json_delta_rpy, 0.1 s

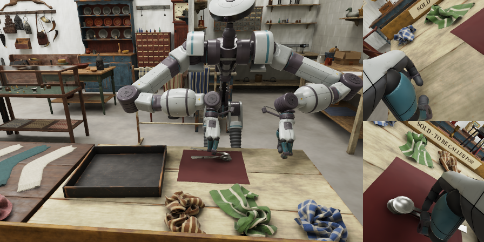R 536 -76 836, 0 0 -100, 100 -9 0, 0, tips 24 46 133, 27 68 135, 9 55 81. L 529 243 834, 0 1 -100, -100 0 0, 13, tips 24 -35 134, 26 -82 135, 8 -54 93. Base. Camera 1575 -107 1402, -93 -11 -36, -11 99 -2

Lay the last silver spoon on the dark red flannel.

{"right": {"position": {"x": 0.0, "y": 0.0, "z": -1.3}, "rotation": {"roll": 0.0, "pitch": 0.0, "yaw": -0.3}}}
